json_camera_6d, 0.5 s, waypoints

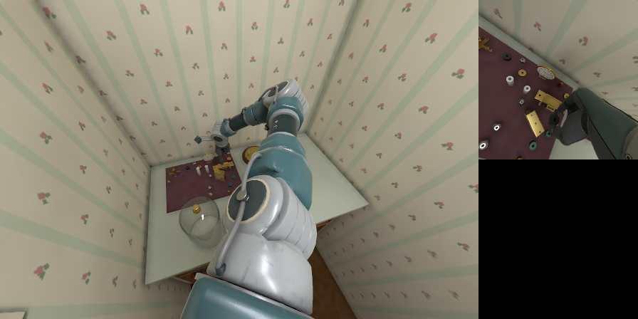R -94 6 866, 10 87 49, -17 -47 87, 9, tips 16 29 124, 15 62 126, 7 45 63, -10 43 56, -22 41 51. Base. Head -73 49. Camera 790, 0 -66 -75
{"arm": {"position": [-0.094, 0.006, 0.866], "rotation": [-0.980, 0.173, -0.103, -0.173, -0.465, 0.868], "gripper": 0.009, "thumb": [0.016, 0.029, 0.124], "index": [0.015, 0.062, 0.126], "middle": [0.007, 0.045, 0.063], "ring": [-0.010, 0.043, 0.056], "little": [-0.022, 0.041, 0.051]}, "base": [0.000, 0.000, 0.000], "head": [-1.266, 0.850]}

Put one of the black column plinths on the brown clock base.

{"arm": {"position": [-0.009, -0.044, 0.887], "rotation": [-0.936, -0.280, 0.216, 0.347, -0.614, 0.709], "gripper": 0.000, "thumb": [0.016, 0.038, 0.122], "index": [0.017, 0.051, 0.123], "middle": [0.007, 0.045, 0.063], "ring": [-0.011, 0.043, 0.056], "little": [-0.021, 0.041, 0.052]}, "base": [0.000, 0.000, 0.000], "head": [-1.266, 0.850]}
